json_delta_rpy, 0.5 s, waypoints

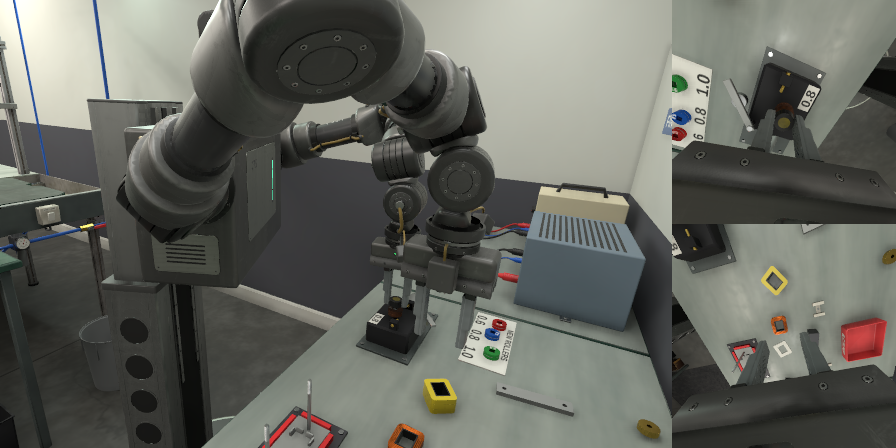R 456 -309 183, 0 1 -100, 90 -43 0, 44. L 423 -56 90, 0 0 -100, -96 28 0, 26. Base. Camera 340 -759 466, -6 95 -30, 100 8 4

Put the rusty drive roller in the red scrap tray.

{"right": {"position": {"x": -0.8, "y": 0.0, "z": 0.3}}, "left": {"position": {"x": 0.0, "y": 0.0, "z": 4.0}, "rotation": {"roll": 0.0, "pitch": 0.1, "yaw": 63.8}, "grip": 0.01}, "base": {"forward": 0.7, "left": 0.0, "turn_left": 0.0}}
